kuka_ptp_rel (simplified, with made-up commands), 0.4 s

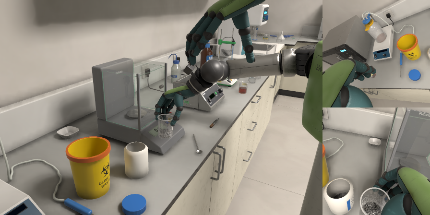R joints 75 27 -72 107 35 -99 118, 600 -54 1076, 31 33 -89, 74 -67 1, 48, tips 15 15 124, 21 77 125, 4 78 125, -12 71 122, -28 88 110. L joints 125 52 -82 102 -90 96 -130, 500 234 1346, 0 0 -100, -100 0 0, 96, tips 15 12 123, 21 -106 124, 4 -106 125, -13 -107 122, -28 -104 102. Camera 623 745 1448, -1 -92 -38, -100 1 0

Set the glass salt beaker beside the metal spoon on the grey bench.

R: PTP_REL {A1 -7.60, A2 10.25, A3 -3.58, A4 11.99, A5 -4.83, A6 6.59, A7 1.05}
R: GRIP(33.0)
L: PTP_REL {A1 -0.02, A2 0.05, A3 0.00, A4 -0.01, A5 -0.01, A6 -0.02, A7 -0.05}
